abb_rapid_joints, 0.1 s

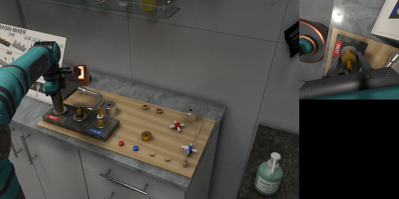R joints -14 -6 109 0 77 88, 576 132 81, 0 0 -100, 96 29 0, 51. Base. Camera -285 -425 779, 80 17 -58, 20 -98 -1
MoveAbsJ [-14.4,-5.8,108.8,0.1,76.9,87.7], vmax, fine, tool0;
g_MoveTo 51.0;
Set_base [0.0,0.0,0.0];

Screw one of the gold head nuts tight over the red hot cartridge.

MoveAbsJ [-14.4,-5.8,108.7,0.0,77.1,57.2], vmax, fine, tool0;
Set_base [-0.1,-0.2,0.0];
